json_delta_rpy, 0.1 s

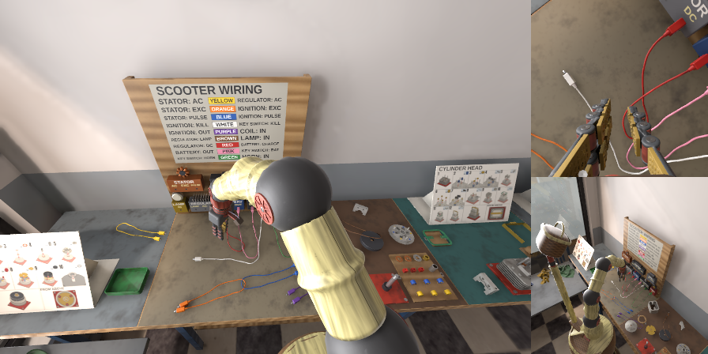R 603 209 122, 13 12 -98, 69 -72 0, 23. Base. Camera 59 171 863, 73 -21 -65, -27 -96 0

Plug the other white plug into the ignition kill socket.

{"arm": {"position": {"x": -3.6, "y": 13.7, "z": -1.3}, "rotation": {"roll": -0.2, "pitch": -0.1, "yaw": 4.0}}}
